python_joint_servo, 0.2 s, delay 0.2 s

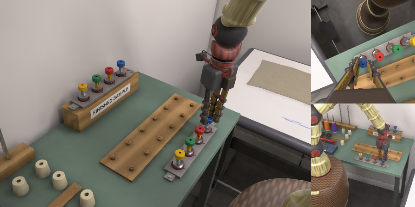R joints 44 9 40 102 0 28 155, 368 -329 66, 0 0 -100, 34 94 0, 26. Torso joints 253. Camera 147 349 623, 42 -68 -60, -82 -57 7
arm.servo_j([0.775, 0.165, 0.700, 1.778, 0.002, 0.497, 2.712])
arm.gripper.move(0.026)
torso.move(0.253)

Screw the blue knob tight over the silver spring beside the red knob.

arm.servo_j([0.775, 0.166, 0.699, 1.776, 0.002, 0.500, 2.914])
arm.gripper.move(0.041)
